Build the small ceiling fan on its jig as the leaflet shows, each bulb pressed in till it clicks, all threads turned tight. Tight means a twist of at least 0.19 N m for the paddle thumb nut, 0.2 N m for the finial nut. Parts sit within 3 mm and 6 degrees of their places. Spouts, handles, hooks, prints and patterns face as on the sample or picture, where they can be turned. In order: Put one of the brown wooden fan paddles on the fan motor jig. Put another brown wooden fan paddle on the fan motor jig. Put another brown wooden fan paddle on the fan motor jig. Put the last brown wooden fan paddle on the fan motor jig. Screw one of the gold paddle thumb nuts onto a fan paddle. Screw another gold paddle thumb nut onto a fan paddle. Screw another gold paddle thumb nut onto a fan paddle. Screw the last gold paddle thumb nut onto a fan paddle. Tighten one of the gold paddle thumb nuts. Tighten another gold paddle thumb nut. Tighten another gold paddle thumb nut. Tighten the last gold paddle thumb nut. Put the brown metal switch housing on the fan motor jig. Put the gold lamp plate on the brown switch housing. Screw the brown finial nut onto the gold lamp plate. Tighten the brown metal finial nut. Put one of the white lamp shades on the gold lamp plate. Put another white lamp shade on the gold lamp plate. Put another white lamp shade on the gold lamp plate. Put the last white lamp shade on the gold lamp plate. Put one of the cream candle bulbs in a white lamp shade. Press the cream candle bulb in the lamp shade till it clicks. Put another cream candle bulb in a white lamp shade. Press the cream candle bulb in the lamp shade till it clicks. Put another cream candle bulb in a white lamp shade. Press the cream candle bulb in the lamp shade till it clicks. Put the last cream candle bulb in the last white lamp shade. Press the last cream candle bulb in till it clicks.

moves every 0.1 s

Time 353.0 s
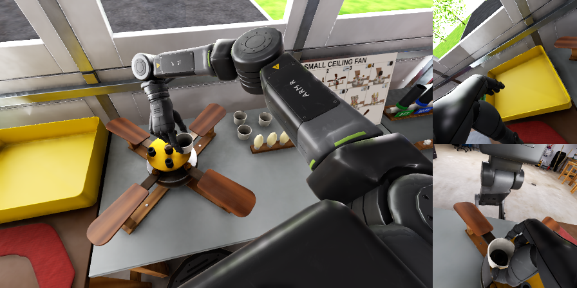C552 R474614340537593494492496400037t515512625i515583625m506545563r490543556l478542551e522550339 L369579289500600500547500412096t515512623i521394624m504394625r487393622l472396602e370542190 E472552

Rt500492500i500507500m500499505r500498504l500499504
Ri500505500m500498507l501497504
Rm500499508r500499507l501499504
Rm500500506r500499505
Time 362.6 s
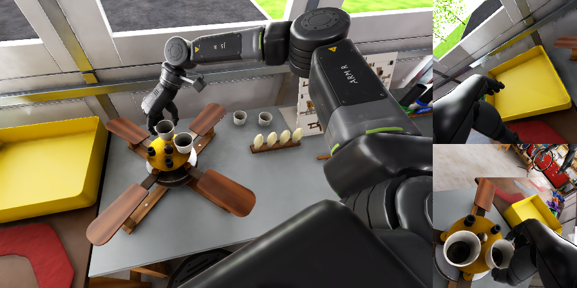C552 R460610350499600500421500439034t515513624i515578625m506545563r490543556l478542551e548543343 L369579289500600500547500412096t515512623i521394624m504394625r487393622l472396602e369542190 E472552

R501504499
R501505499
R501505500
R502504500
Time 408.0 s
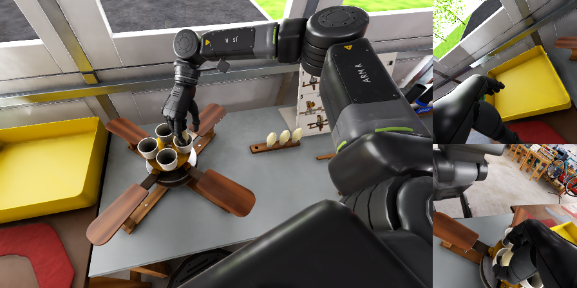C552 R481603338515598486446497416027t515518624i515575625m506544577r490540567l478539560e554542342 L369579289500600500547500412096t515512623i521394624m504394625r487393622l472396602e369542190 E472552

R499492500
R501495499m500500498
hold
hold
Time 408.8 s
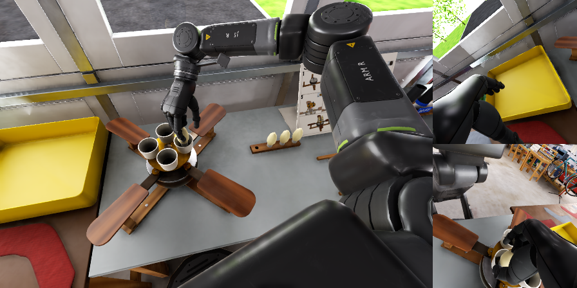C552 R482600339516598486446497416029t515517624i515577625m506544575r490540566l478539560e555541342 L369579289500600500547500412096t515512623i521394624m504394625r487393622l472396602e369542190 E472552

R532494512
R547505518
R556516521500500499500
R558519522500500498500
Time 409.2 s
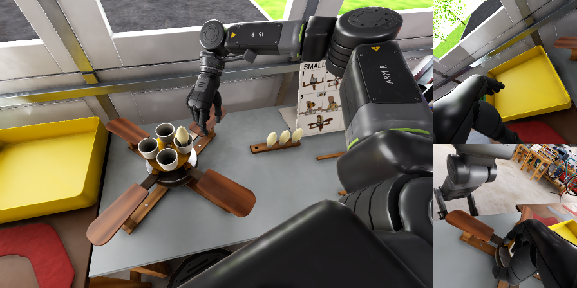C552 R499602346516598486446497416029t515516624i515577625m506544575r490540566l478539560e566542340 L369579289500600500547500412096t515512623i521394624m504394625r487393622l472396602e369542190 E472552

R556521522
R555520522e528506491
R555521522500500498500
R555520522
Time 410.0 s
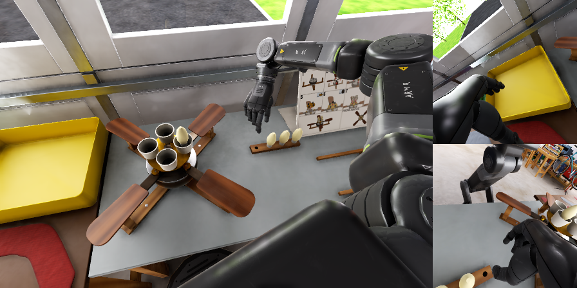C552 R542620363519597487445499416029t515516624i515577625m506544575r490540566l478539560e584549334 L369580289500600500547500412096t515512623i521394624m504394625r487393622l472396602e369542190 E472552

R542521517
R535521514
R522520508500499499500
R511518504
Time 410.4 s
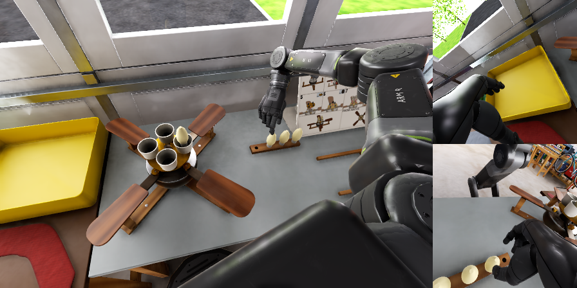C552 R554628368520597486446499416029t515516624i515577625m506544575r490540566l478539560e584554334 L369579289500600500547500412096t515512623i521394624m504394625r487393622l472396602e369542190 E472552

R502512501
R500504500
hold
hold
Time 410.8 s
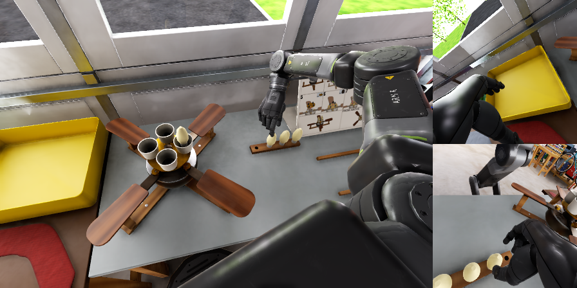C552 R554631368520597487446500416029t515516624i515577625m506544575r490540566l478539560e583555334 L369580289500600500547500412096t515512623i521394624m504394625r487393622l472396602e369542190 E472552

hold
hold
R499499499
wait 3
R500508499
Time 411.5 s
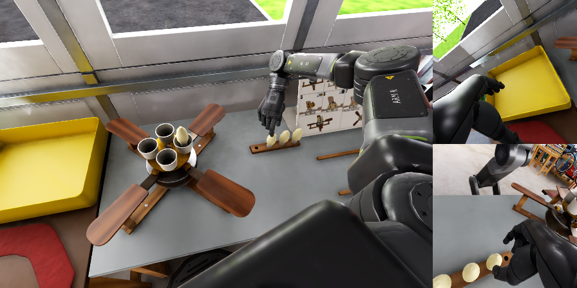C552 R554631368520597487446500416029t515516624i515577625m506544575r490540566l478539560e583555334 L369580289500600500547500412096t515512623i521394624m504394625r487393622l472396602e369542190 E472552

R500518499
R500524500
R500522500
R500518500499500501500
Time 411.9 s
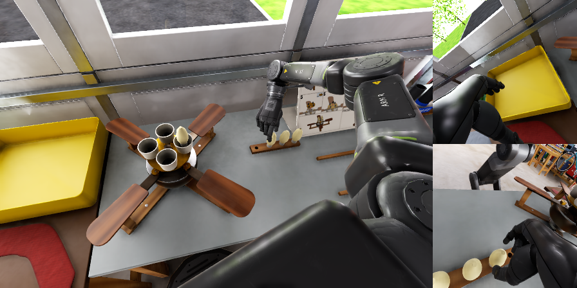C552 R554639368520597486446500416029t515516624i515577625m506544575r490540566l478539560e581559335 L369580289500600500547500412096t515512623i521394624m504394625r487393622l472396602e369542190 E472552

R500513499
R500507499500500500500
hold
hold
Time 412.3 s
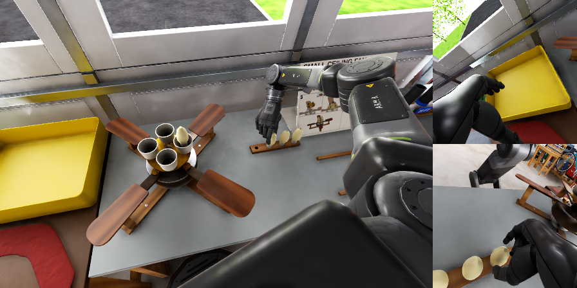C552 R554642368520597486446499416029t515516624i515577625m506544575r490540566l478539560e579561336 L369580289500600500547500412096t515512623i521394624m504394625r487393622l472396602e369542190 E472552

hold
Rt500506500i500494500
Rt500512500i500489500
Rt500505500i500494500
Rt500507499i500494499m500500499r500500499l500500499
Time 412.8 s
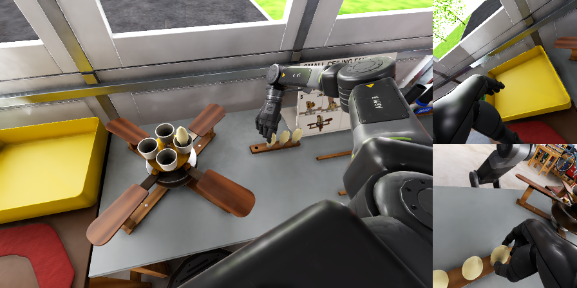C552 R554642368520597486446499416017t515524624i515570626m506543574r490540566l478539560e579561336 L369580289500600500547500412096t515512623i521394624m504394625r487393622l472396602e369542190 E472552

Rt501514496i502486496m500500497r500500497l501500497
Rt502523493i503478493
R501492500m500500497r500500497l501501497e501493500
R501480499t502520494m500500497r500500497l501500498
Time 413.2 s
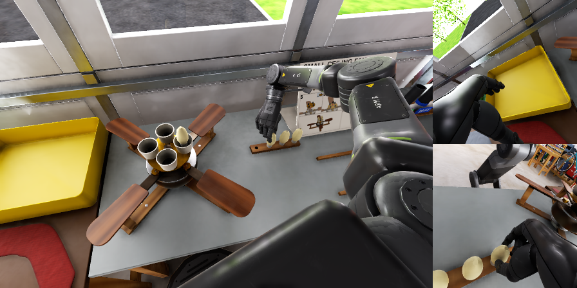C552 R554642368520597486446499416014t515527624i516567625m506543571r490540563l479540557e579561336 L369580289500600500547500412096t515512623i521394624m504394625r487393622l472396602e369542190 E472552

R498463499m500500497r500500497l500500498
R496448498m500500497r500500497l500500498
R486442497m500500497r500500497l500500498
R473443494
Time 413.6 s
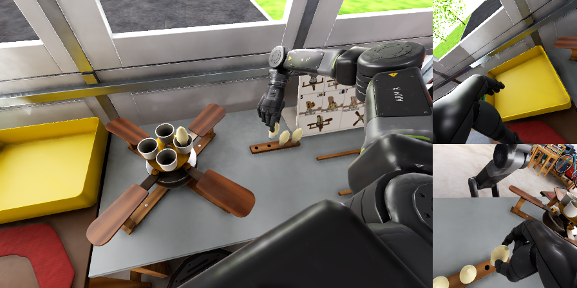C552 R552624368520597486446499416014t515527624i516567625m506544567r490540560l479540554e584552334 L369580289500600500547500412096t515512623i521394624m504394625r487393622l472396602e369542190 E472552

R457451491m500500497r500501498l500501498
R447460489e484483506
R440470488500500500500e477485509
R437477487m500501498r500501498l500501499e471488511
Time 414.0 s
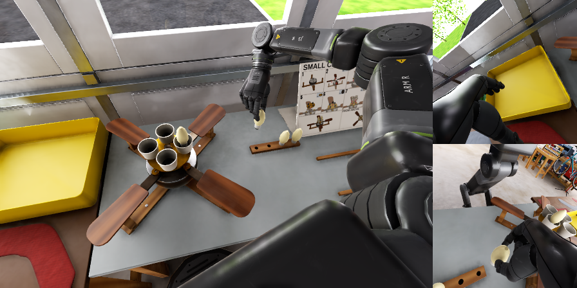C552 R533608364520597486446500416014t515527624i516567625m506544565r490540558l478541552e579545336 L369580289500600500547500412096t515512623i521394624m504394625r487393622l472396602e369542190 E472552

R435480487e466492512
R436481487e462490511
R435481487m500501499r499502499e459492510
R436482487e456492508
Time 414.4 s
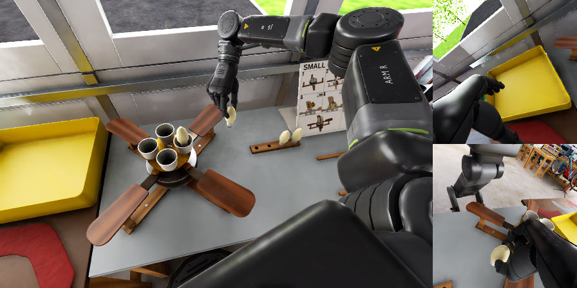C552 R507601359520597487446500416014t515527624i516567625m506545563r490542556l478542551e565541340 L369580289500600500547500412096t515512623i521394624m504394625r487393622l472396602e369542190 E472552

R436482486
R437481487
R437481487
R438483487
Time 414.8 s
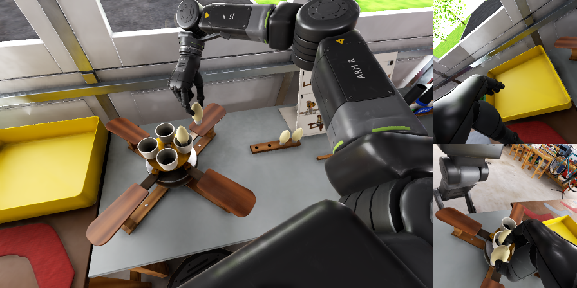C552 R482593354521597486446500416014t515527624i516567625m506545562r490543556l478542551e546538342 L369579289500600500547500412096t515512623i521394624m504394625r487393622l472396602e369542190 E472552

R442487488501500500500
R450491489
R463499492
R479508495
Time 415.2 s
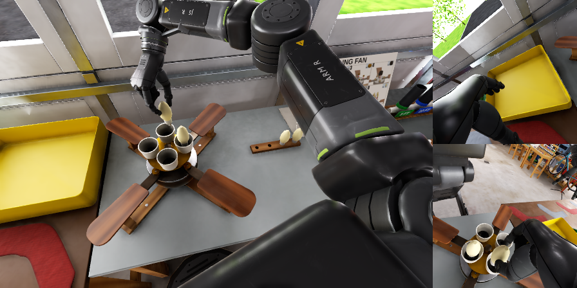C552 R461590350521597487446500416014t515527624i516567625m506545562r490543556l478542551e527539339 L369579289500600500547500412096t515512623i521394624m504394625r487393622l472396602e370542190 E472552

R492512498
hold
hold
hold
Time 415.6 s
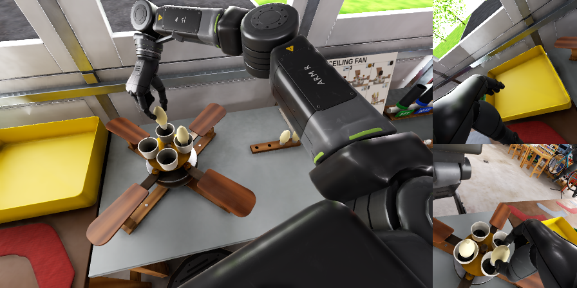C552 R459593350521597487446500416014t515527624i516567625m506545562r490543556l478542551e524541339 L370579289500600500547500412096t515512623i521394624m504394625r487393622l472396602e369541190 E472552

hold
hold
hold
R502499500
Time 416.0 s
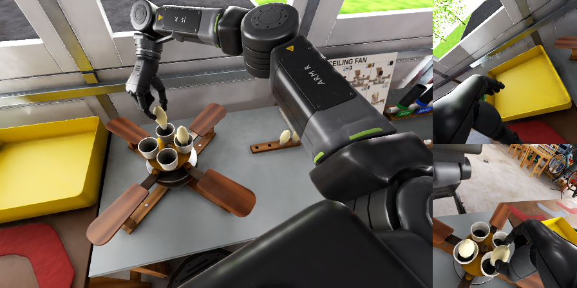C552 R459593350521597487446500416014t515527624i516567625m506545562r490543556l478542551e524541339 L369579289500600500547500412096t515512623i521394624m504394625r487393622l472396602e370542190 E472552

R503499500
hold
Rt503520494
hold
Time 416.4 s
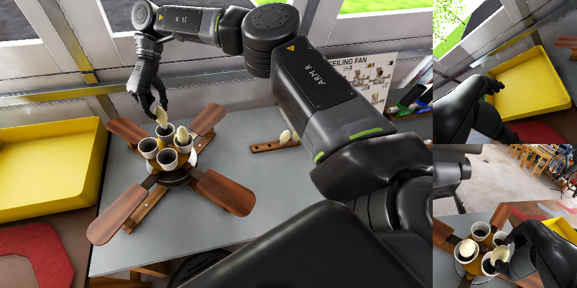C552 R459593350521597487446500416014t515527624i516567625m506545562r490543556l478542551e524540339 L369579289500600500547500412096t515512623i521394624m504394625r487393622l472396602e370542190 E472552

hold
R502500500
R502502500
R502504500499500501500
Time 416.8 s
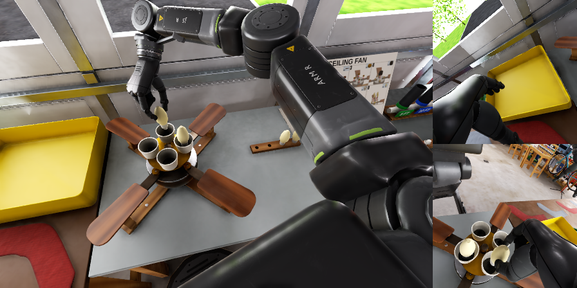C552 R459594350521597487446500416014t516527624i516567625m506545562r490543556l478542551e524541339 L369579289500600500547500412096t515512623i521394624m504394625r487393622l472396602e370542190 E472552

R502505500
R502505500
R501505500499500501500
R501505500
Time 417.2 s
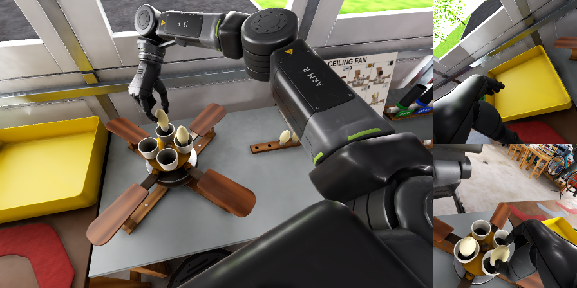C552 R459596350519597486446498416014t516527624i516567625m506545562r490543556l478542551e525542339 L369579289500600500547500412096t515512623i521394624m504394625r487393622l472396602e370542190 E472552

R502505500
R502504500499500501500
R502505500
R502504500
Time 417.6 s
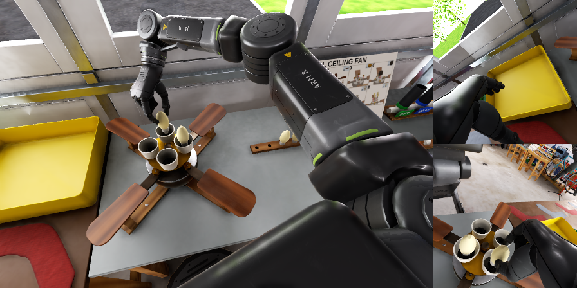C552 R459598350519597484446497416014t516527624i516567625m506545562r490543556l478542551e524544339 L369579289500600500547500412096t515512623i521394624m504394625r487393622l472396602e370542190 E472552

R502505500
R502504500
R501503500
R501502499
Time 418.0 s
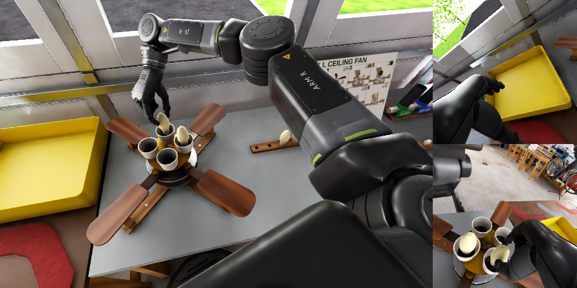C552 R459600350519597484446497416014t516527624i516567625m506545562r490543556l478542551e524545339 L369579289500600500547500412096t515512623i521394624m504394625r487393622l472396602e370542190 E472552

R501502499
R502502499
R502503500
R502503500
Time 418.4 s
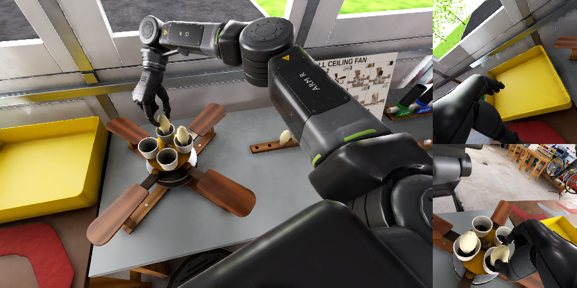C552 R459602350519597484446497416014t516527624i516567625m506545562r490543556l478542551e524546339 L369579289500600500547500412096t515512623i521394624m504394625r487393622l472396602e370542190 E472552

R501503500
R501503499
R501503499
R502502499
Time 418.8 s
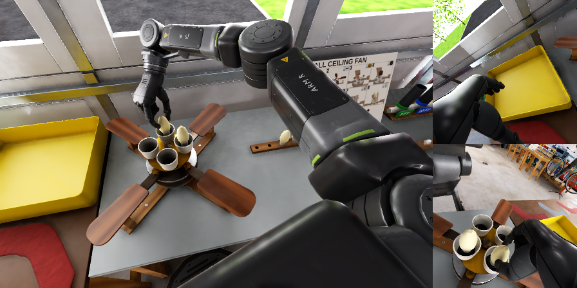C552 R459603350519597484446497416014t516527624i516567625m506545562r490543556l478542551e524547339 L369579289500600500547500412096t515512623i521394624m504394625r487393622l472396602e370542190 E472552

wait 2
Rt501510498i501490498
Rt501500500i500499500
Rt500499500i500501500
Rt500499500i500502500
Rt500499500i500502500
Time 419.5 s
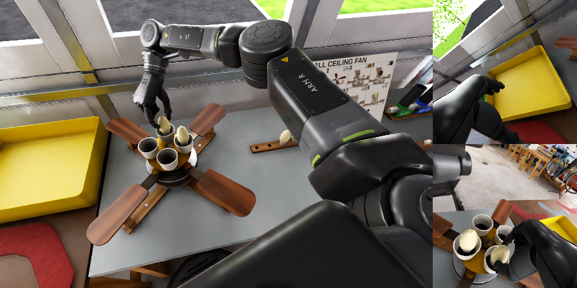C552 R459603350519597484446497416018t516525624i516570625m506545562r490543556l478542551e524547339 L369579289500600500547500412096t515512623i521394624m504394625r487393622l472396602e370542190 E472552

Rt500498500i500502500
Rt500494500i500505500m500499504r500499504l501498502
Rm500498507l501497503
Rt499496500m500498507r501497504l500498505
Ri499501500m500499507r500499505
